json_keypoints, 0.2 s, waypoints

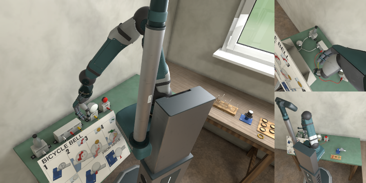R 225 323 269, -40 -20 -89, 71 55 -44, 26, tips 15 26 124, 21 67 125, 4 67 126. Camera -432 452 953, 66 -43 -61, -49 -87 9
{"arm": {"points": [272.9, 346.6, 376.0, 208.8, 310.0, 278.6, 241.1, 335.4, 258.5], "thumb": [15.5, 26.5, 124.3], "index": [21.3, 67.2, 125.4], "middle": [4.1, 67.3, 125.6]}}

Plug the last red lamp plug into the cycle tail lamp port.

{"arm": {"points": [256.6, 354.4, 383.5, 183.5, 332.0, 288.2, 219.0, 352.4, 267.2], "thumb": [15.6, 26.1, 124.3], "index": [21.3, 67.6, 125.3], "middle": [4.2, 67.5, 125.7]}}
